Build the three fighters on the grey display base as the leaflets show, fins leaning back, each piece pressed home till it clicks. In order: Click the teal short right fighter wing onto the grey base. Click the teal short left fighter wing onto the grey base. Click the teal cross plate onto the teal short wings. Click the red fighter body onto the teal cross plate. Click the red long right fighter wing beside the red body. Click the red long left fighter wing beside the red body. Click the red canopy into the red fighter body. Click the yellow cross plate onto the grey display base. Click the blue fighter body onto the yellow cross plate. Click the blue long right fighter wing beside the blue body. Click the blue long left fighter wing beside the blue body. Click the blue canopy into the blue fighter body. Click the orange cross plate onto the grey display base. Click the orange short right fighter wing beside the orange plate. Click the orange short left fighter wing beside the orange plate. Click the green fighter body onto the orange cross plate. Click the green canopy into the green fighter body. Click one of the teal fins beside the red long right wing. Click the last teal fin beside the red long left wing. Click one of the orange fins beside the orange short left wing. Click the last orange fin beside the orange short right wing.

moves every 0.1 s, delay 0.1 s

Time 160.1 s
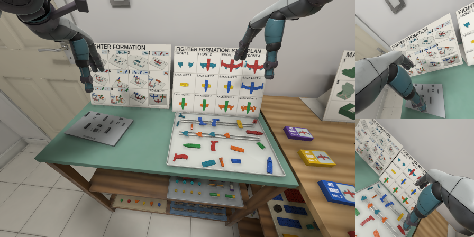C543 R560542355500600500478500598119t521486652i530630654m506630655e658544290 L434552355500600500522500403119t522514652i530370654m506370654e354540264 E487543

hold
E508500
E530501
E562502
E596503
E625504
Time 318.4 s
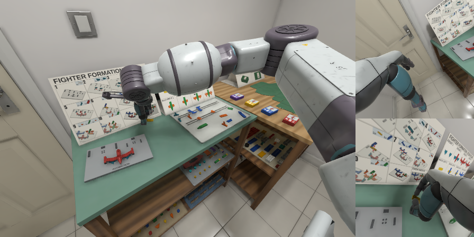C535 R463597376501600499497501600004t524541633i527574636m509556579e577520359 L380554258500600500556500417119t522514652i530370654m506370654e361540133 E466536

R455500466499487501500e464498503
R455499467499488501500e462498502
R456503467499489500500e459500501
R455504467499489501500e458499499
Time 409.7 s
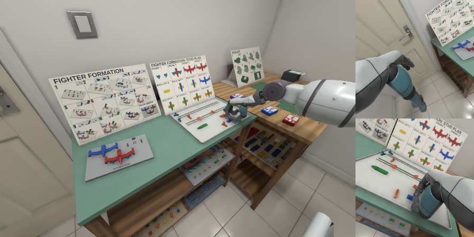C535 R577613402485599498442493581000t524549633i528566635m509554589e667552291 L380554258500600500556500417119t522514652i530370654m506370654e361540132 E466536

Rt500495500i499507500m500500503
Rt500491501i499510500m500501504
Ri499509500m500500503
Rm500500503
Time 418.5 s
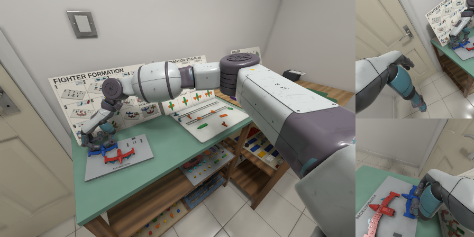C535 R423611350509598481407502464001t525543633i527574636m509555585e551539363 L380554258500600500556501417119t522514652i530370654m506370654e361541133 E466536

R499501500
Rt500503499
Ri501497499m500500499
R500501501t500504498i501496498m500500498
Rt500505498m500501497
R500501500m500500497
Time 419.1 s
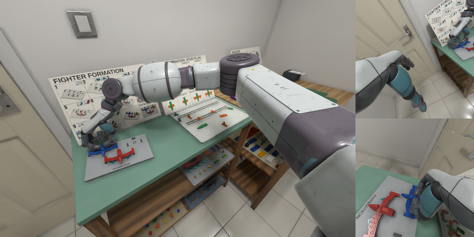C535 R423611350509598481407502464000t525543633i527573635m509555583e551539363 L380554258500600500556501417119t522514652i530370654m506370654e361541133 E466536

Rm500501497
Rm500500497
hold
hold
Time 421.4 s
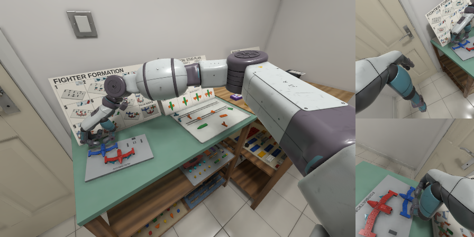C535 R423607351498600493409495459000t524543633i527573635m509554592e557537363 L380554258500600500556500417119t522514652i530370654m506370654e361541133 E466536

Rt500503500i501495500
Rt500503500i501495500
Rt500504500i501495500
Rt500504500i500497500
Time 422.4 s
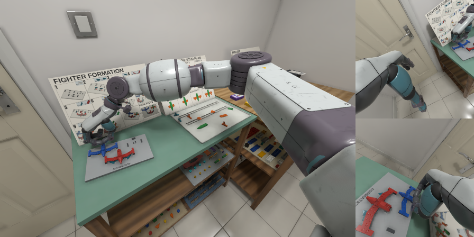C535 R423607352494600497410493457000t524549633i528565635m509554589e560537363 L380554258500600500556500417119t522514652i530370654m506370654e361541133 E466536

R500502500
R500504500m500500498
R500505500
R500504500
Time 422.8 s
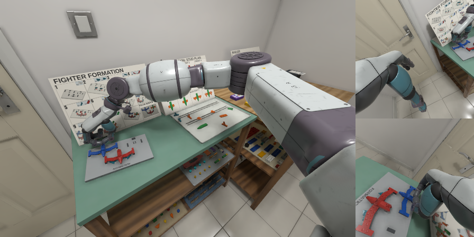C535 R423608352494600497410493457000t524549633i528565635m509554586e559538363 L380554258500600500556501417119t522514652i530370654m506370654e361541133 E466536

R500504500i500499499
R500506500
R500510500
R501513500i500499500
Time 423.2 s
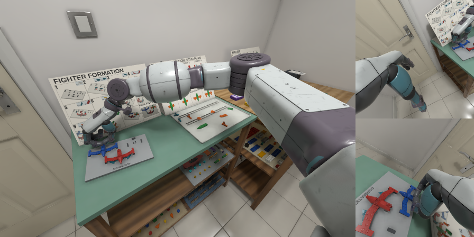C535 R423609352493600497410493457000t524549633i528565634m509554585e559539363 L380554258500600500556501417119t522514652i530370654m506370654e361541133 E466536

R501517500t500501499
R502519500i500500502
R502519500
Rt500501500
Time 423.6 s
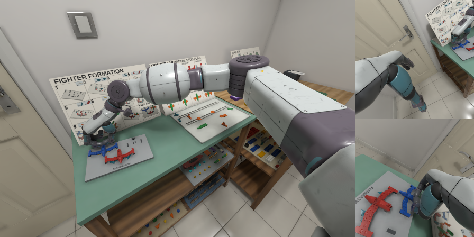C535 R422610352493600497410492457000t524548632i528564632m509554585e559540364 L380554258500600501556501417119t522514652i530370654m506370654e361541133 E466536

hold
Ri500501503
hold
Rt500502500i500500503
R503515500t501505499i500497502m500500499
R503507500t501506499i500496502m500500497e500497500
R503499500m500500497e500494500
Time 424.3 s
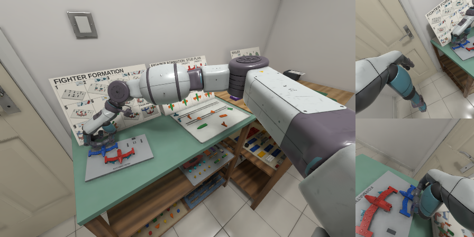C535 R422610352493600497410492458000t524549631i529565631m509554585e559540364 L380554258500600501556501417119t522514652i530370654m506370654e361541133 E466536

R502496500t501503499i500498501m499500500e500495500
R501494500t500498500i499503501m500500506e500497500
R501488500t500496500i499507501m500500508e500493500 Le500498498
R502481501t500496501m500501508
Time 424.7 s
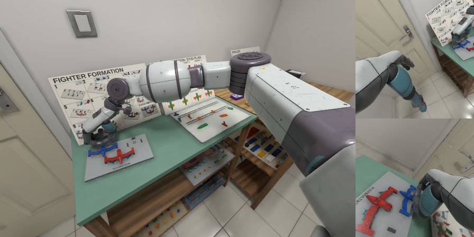C535 R423608352494600497410493457000t524549633i528565634m508554585e559538363 L380554258500600500556500417119t522514652i530370654m506370654e361540133 E466536

R510477504500502500500i499504501m500500505
R521477509500504500500i499502501
R535482515500507500500t500495500i499504500e537488496
R546489520500510500500t500494500i499505500e550488493
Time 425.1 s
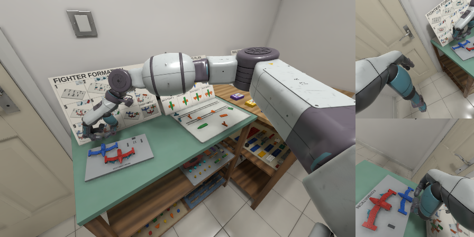C535 R428599353494600497409493460000t524545633i527572635m509554593e565534362 L380554258500600501556500417119t522514652i530370654m506370654e361540133 E466536

R552495521500512499500t500495500e553494491
R553500521500514499500e556497488
R552501522500515499500i500501500e553498486
R552500523500515499500e553497483
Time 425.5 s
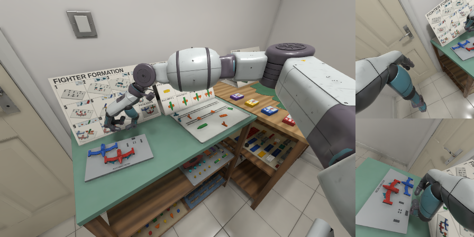C535 R448597362494600499403494476005t524540633i526576635m509554593e586531359 L380554258500600501556501417119t522514652i530370654m506370654e361540132 E466536

R553500522499516499500e550499482
R552498522500517499500e550500479
R553501521500518499500e547503477
R552500522500519499500e547504475
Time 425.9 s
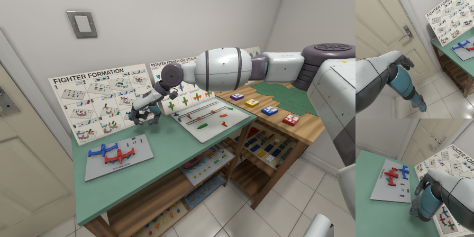C535 R470597371494600500400494499006t524539633i526577635m509554593e608531351 L380554258500600501556501417119t522514652i530370654m506370654e361540132 E466536

R552500522500519499500e544507474
R552500522500520499500e542509473
R552500522500520499500e539509472
R552500522500520499500e536509472
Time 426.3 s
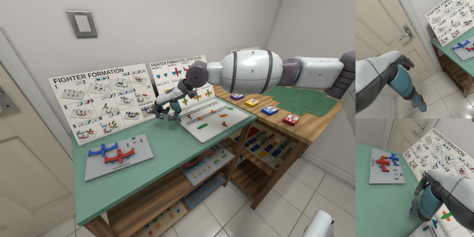C535 R492597381495600501404495527006t524539633i526577635m509554593e628534340 L380554258500600501556501417119t522514652i530370654m506370654e361540132 E466536

R552500523500519499500
R552500523500519499500
R552500522500519499500
R552500522500519499500
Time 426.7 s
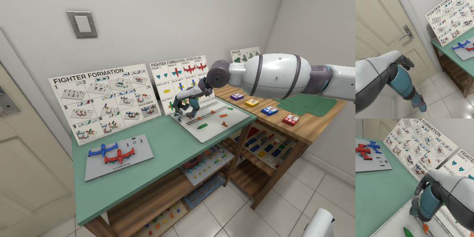C535 R514597390495600502415495553006t524539633i526577635m509554593e642538328 L380554258500600501556501417119t522514652i530370654m506370654e361540132 E466536

R552500522500519498500
R552500523500518498500
R552500523500517499500
R552500523500516499500
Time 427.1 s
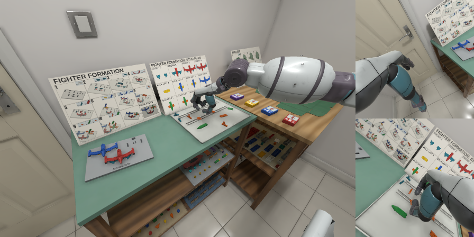C535 R536597399497600502432496574006t524539633i526577635m509554593e652543317 L380554258500600501556501417119t522514652i530370654m506370654e361540132 E466536

R552501522500515499500
R552501522500514499500e512510482 Le500499500
R550505521500512499500e510511483
R547510520501511499500
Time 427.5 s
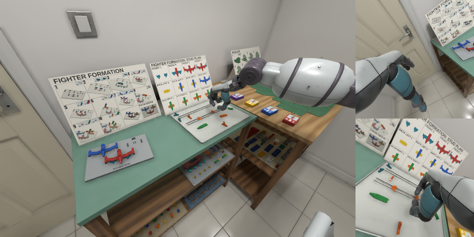C535 R558597408498600502450497587006t524539633i526577635m509554593e658546309 L380554258500600500556500417119t522514652i530370654m506370654e361540132 E466536

R537517516501509499500
R526521512500506499500
R514521507
R506517502
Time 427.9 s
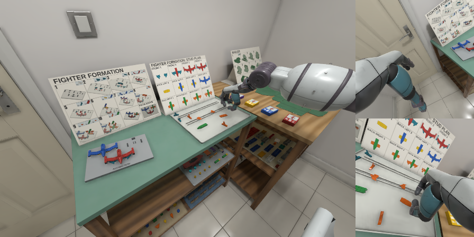C535 R574603415498600502462497592006t524539633i526577635m509554593e660549304 L380554258500600500556501417119t522514652i530370654m506370654e361539132 E466536

R501510500
hold
hold
hold
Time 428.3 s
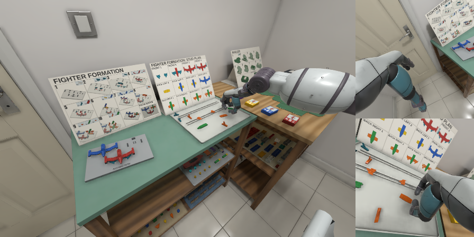C535 R575608416499600503462497593006t524539633i526577635m509554593e661549304 L380554258500600500556501417119t522514652i530370654m506370654e361539132 E466536

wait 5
R499505499500501500500
R497509498
R497513498
R497514498
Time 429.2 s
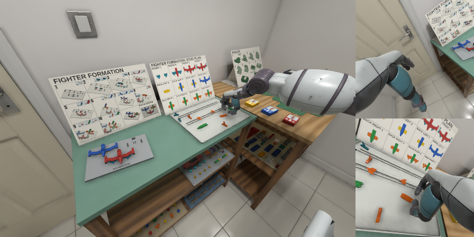C535 R575609415499600503463497593006t524539633i526577635m509554593e661549304 L380554258500600500556501417119t522514652i530370654m506370654e361539132 E466536

R499513499
R499509500
R500506500
R500504500
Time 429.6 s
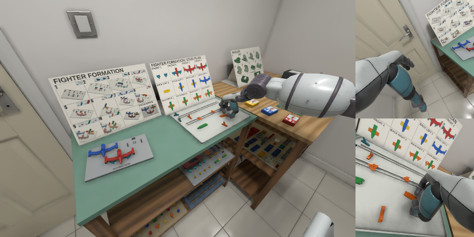C535 R574614415499600503463497593006t524539633i526577635m509554593e660548304 L380554258500600500556500417119t522514652i530370654m506370654e361539132 E466536

R500502500
Rt500502500i500499500
Rt500506500i500495500
hold
hold
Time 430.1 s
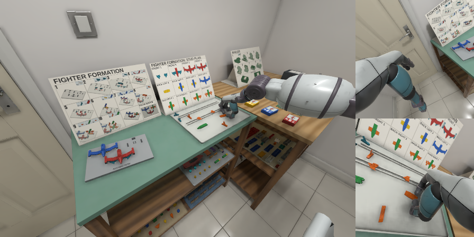C535 R574615415499600503463497593004t524541633i526576635m509554593e660548304 L380554258500600500556501417119t522514652i530370654m506370654e361539132 E466536

Rt500500499i500499500
Rt501502498i501497498m500500498
Rt501503498i501496498m500499496
hold
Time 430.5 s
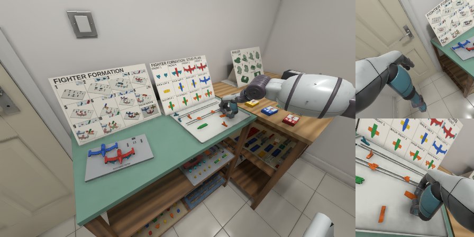C535 R574615415499600503463497593001t524542633i527574635m509554592e660548304 L380554258500600500556500417119t522514652i530370654m506370654e361539132 E466536

Rt500504498m500500496
Rm500500496
Rm500500496
R500500499m500500496
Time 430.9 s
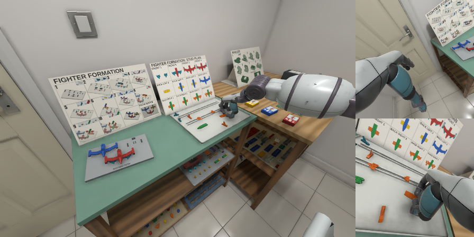C535 R574615415499600503463497593001t524542633i527574635m509554587e660548304 L380554258500600500556500417119t522514652i530370654m506370654e361539132 E466536

R500494499
R499486499m500500496e501504497
R494476497
R487470494m500500497
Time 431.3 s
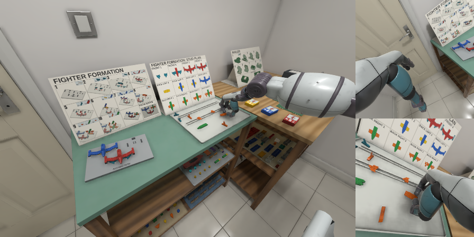C535 R574612415499600503463497593001t524542633i527574635m509554582e661549304 L380554258500600500556500417119t522514652i530370654m506370654e361539132 E466536

R475471489m500501498
R464474484
R456480480
R453486479m500501499
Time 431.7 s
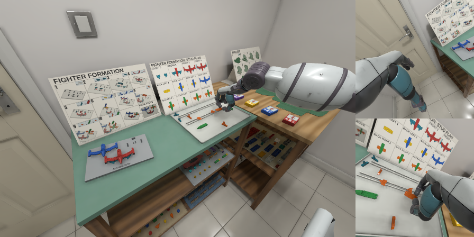C535 R562600409499600503463497593001t524542633i527574635m509555580e659548306 L380554258500600500556500417119t522514652i530370654m506370654e361539132 E466536

R451493478
R451496478499499500500
R450499477498499500500
R450499477
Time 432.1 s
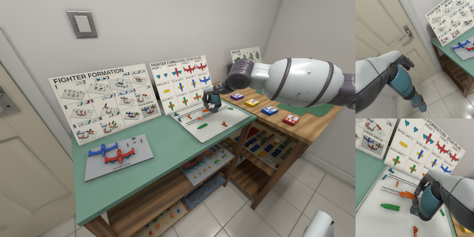C535 R542597400499600502462498593002t524542633i527574635m509555579e653544315 L380554258500600500556500417119t522514652i530370654m506370654e361539132 E466536

R450500477e474486529 Le500501500
R451500477499500499500e472484530
R451499478e468484530
R451501478499499500500e465485530
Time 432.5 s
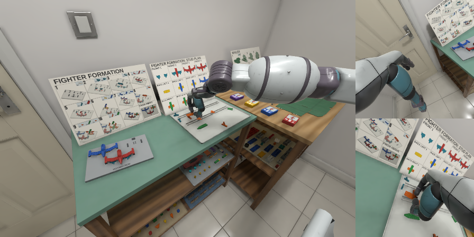C535 R521597391500600501462499593002t524542633i527574635m509555579e643539327 L380555258500600500556500417119t522514652i530370654m506370654e361540133 E466536

R450500477499499500500e464486530
R450500477e460486530
R450500477e457485529
R451500478499499500500e454485527
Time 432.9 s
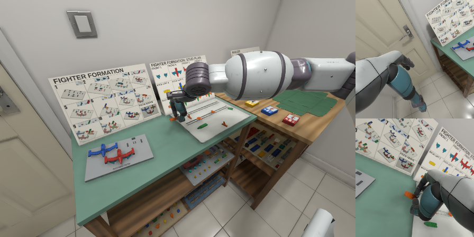C535 R500597381500600500462500592002t524542633i527574635m509555579e627533340 L380554258500600500556500417119t522514652i530370654m506370654e361540133 E466536

R451500477e452485525
R451500477 Le500499499
R450501477e447489522
R451503478500500500500
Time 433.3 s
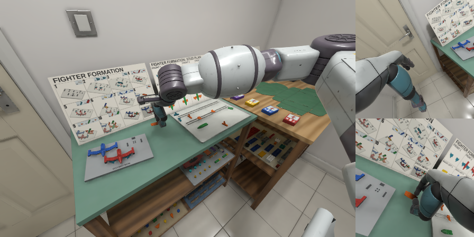C535 R480597371500600499461501592002t524542633i527574635m509555579e608526350 L380554258500600500556500417119t522514652i530370654m506370654e361541133 E466536

R455512479
R459515482
R469522486499500500500e462505511
R481525491e474505507
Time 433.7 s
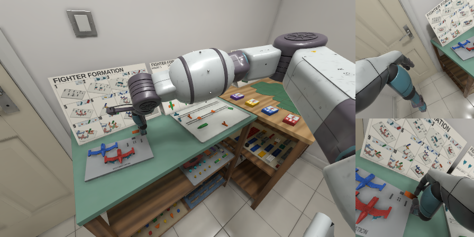C535 R461601363501600498461502592002t524542633i527574635m509555579e586525358 L380554258500600500556500417119t522514652i530370654m506370654e361540133 E466536

R491522496
R497517498
R500508500
R501504500
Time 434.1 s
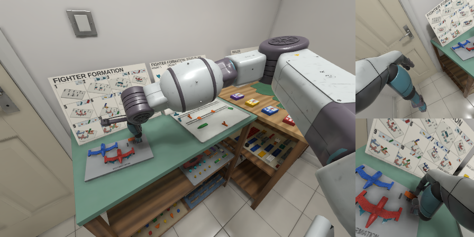C535 R458610361501600498461503592002t524542633i527574635m509555579e578527360 L380554258500600500556501417119t522514652i530370654m506370654e361540133 E466536

hold
hold
hold
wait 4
R501503497504500501500
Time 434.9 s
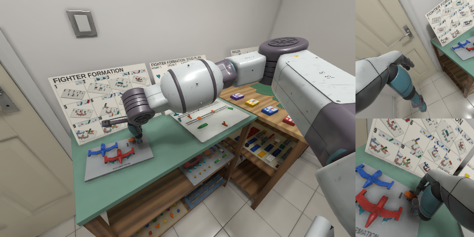C535 R458610361501600498461502592002t524542633i527574635m509555579e579528360 L380554258500600500556500417119t522514652i530370654m506370654e361540133 E466536

R502505494507499501500
R501506495505499501500
R500504498t501503499i500495498
R500504500
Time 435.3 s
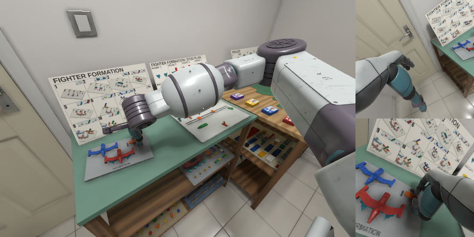C535 R458612360499600504461496592002t524542633i527574635m509555579e578529360 L380554258500600500556500417119t522514652i530370654m506370654e361540133 E466536

R500504500
R500503499
hold
hold
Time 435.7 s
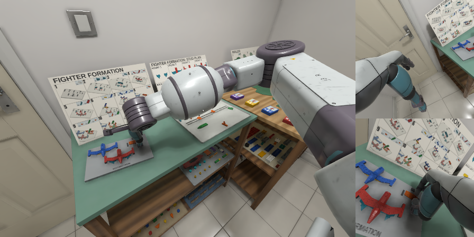C535 R458613360499600504461496592002t524542634i527573635m509555579e578530360 L380554258500600500556500417119t522514652i530370654m506370654e361540133 E466536

R499501499
R499501500
R500501500
R501501500
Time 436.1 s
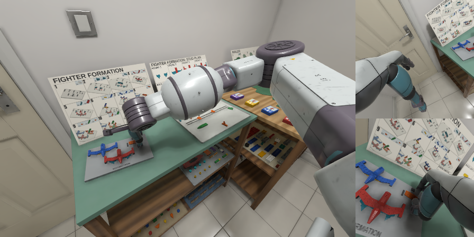C535 R458613360499600504461496592002t524542634i527573635m509555579e578530360 L380554258500600500556500417119t522514652i530370654m506370654e361540133 E466536

hold
hold
R500501499
hold
hold
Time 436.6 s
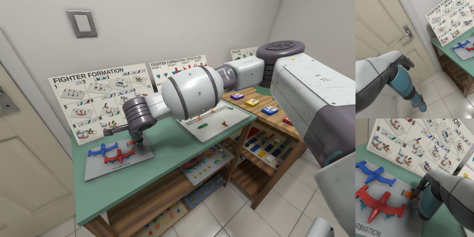C535 R458613360499600504461496592002t524542633i527574635m509555579e578530360 L380554258500600500556500417119t522514652i530370654m506370654e361540133 E466536

hold
Rt501506498i501494497
R500500500t501504498i501496498
Rt500501499i500498499
Rt500499500i500501500
R500497499
R499494499t500498500i500502500
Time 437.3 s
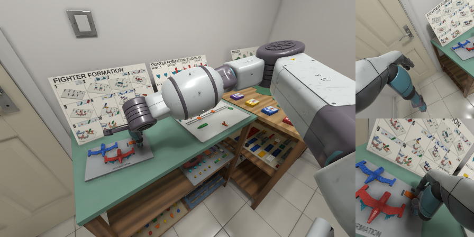C535 R458613360499600504461496592002t524542633i527574635m509555579e578530360 L380554258500600500556500417119t522514652i530370654m506370654e361540133 E466536

R494494498498498500500t500499500e497494500
R490497496496496499500m500499504e493494500 Le500498499
R492499497m500499508
Rm500498509
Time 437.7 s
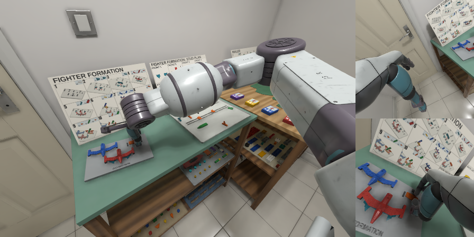C535 R456611359500600501458499591004t524541633i527575635m509555580e577529361 L380554258500600500556500417119t522514652i530370654m506370654e361540133 E466536

Rm500500508
Rt500502500i500499500m500500507
Rt500505500i500495500
hold
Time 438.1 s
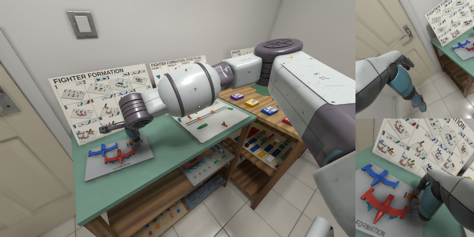C535 R455612359500600500458500591003t524541633i527575635m509554590e576529361 L380554258500600500556500417119t522514652i530370654m506370654e361540133 E466536

Rt500504500i501495500
Rt500503500i501495500
Rt500503500i501495500
Rt500504500i500495500
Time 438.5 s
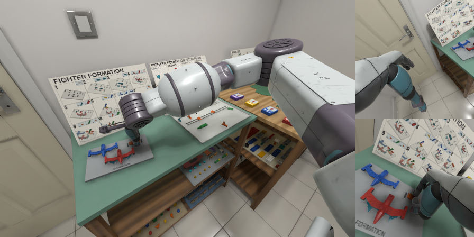C535 R455612359500600501458500591000t524546633i528569635m509554593e576529361 L380554258500600500556500417119t522514652i530370654m506370654e361540133 E466536

Rt500504500i500497500
Rt500501500i499500500
R500501500t500502499i500497499m500500499
R500502500m500500497
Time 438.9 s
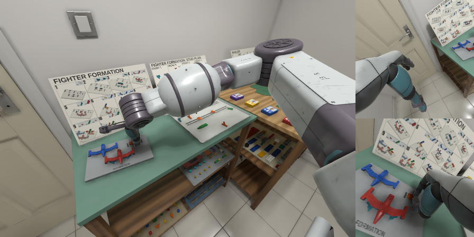C535 R455612359500600501458500591000t524549634i528566636m509554593e576529361 L380554258500600500556500417119t522514652i530370654m506370654e361540133 E466536

R500502500m500499496
R500502500m500500496
R500505500m500500496
R500508500
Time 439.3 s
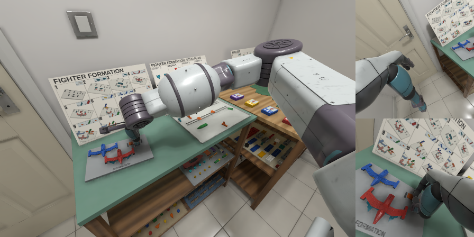C535 R455612359500600501458499591000t524549634i528565635m509554588e576529361 L380554258500600500556501417119t522514652i530370654m506370654e361540133 E466536

R500510500t501503499i501497499
R501512499t501505498i501495498m500501498
R501511499t501506497i501495498m500500496
R500511499
